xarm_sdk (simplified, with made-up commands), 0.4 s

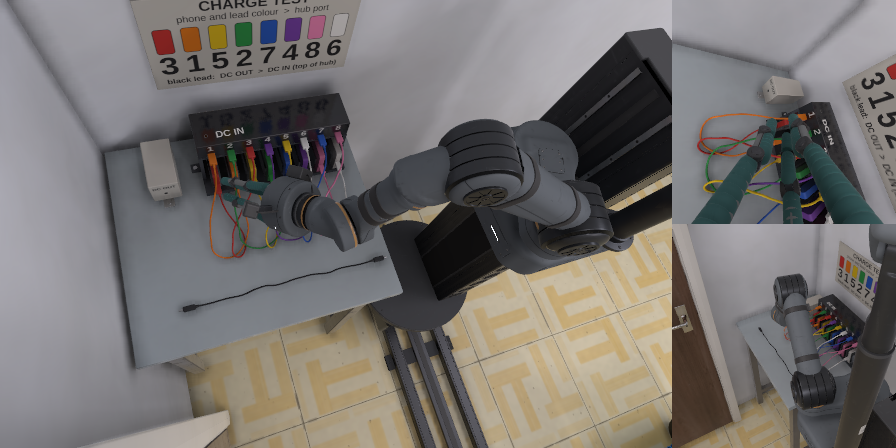R 628 -137 166, 52 -63 -58, 37 -44 82, 23. Base. Camera 678 267 960, -27 -32 -91, -94 30 17
arm.set_servo_cartesian([627.5, -136.8, 166.3, 125.1, 0.3, 39.4])
arm.set_gripper_position(153)
base.move(0.0, 0.0, 0.0)

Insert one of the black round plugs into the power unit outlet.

arm.set_servo_cartesian([690.5, -91.0, 149.8, 124.9, -0.3, 58.3])
